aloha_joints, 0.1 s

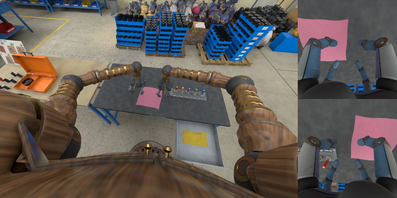R joints 27 72 -105 91 69 -79 25, 662 -57 942, 0 -6 -100, 72 70 -4, 91, tips 0 -55 179, 56 0 179, 0 55 179, -56 0 179. L joints 45 65 -100 96 61 -86 9, 664 206 942, 0 6 -100, -70 72 5, 91, tips 0 56 179, 56 0 179, 0 -55 179, -56 0 179. Torso joints 516. Base. Camera 108 13 1744, 50 7 -86, 15 -99 0
[0.790, 1.130, -1.753, 1.677, 1.069, -1.503, 0.159, 0.47, 0.000, 0.056, 0.179, 0.056, 0.000, 0.179, 0.000, -0.055, 0.179, -0.056, 0.000, 0.179, 0.473, 1.252, -1.839, 1.587, 1.207, -1.376, 0.433, 0.47, 0.000, -0.055, 0.179, 0.056, 0.000, 0.179, 0.000, 0.055, 0.179, -0.056, 0.000, 0.179, 0.516, 0.000, 0.000, 0.000]

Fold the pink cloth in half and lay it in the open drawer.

[0.790, 1.130, -1.753, 1.681, 1.067, -1.504, 0.163, 0.47, 0.000, 0.056, 0.179, 0.056, 0.000, 0.179, 0.000, -0.055, 0.179, -0.056, 0.000, 0.179, 0.477, 1.252, -1.840, 1.591, 1.206, -1.375, 0.434, 0.47, 0.000, -0.055, 0.179, 0.055, 0.000, 0.179, 0.000, 0.055, 0.179, -0.056, 0.000, 0.179, 0.516, 0.015, 0.012, 0.000]
